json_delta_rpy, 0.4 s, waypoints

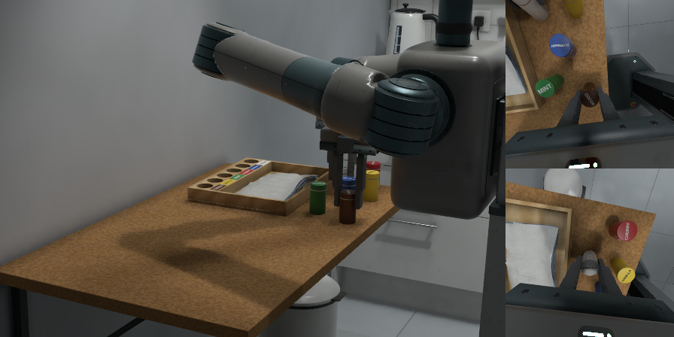R 395 -369 810, 0 0 -100, -100 -4 0, 37. L 303 -173 809, -1 0 -100, -100 -4 1, 37. Base. Camera -316 1546 1365, 43 -86 -26, -89 -45 1

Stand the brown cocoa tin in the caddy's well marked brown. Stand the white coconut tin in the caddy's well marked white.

{"right": {"position": {"x": 1.4, "y": 0.4, "z": 50.3}, "rotation": {"roll": 0.2, "pitch": 0.0, "yaw": 0.0}, "grip": 0.24}, "left": {"position": {"x": 0.9, "y": -0.1, "z": 49.3}, "rotation": {"roll": 0.1, "pitch": 0.0, "yaw": 0.0}, "grip": 0.24}, "base": {"forward": -0.1, "left": 0.0, "turn_left": 0.0}}
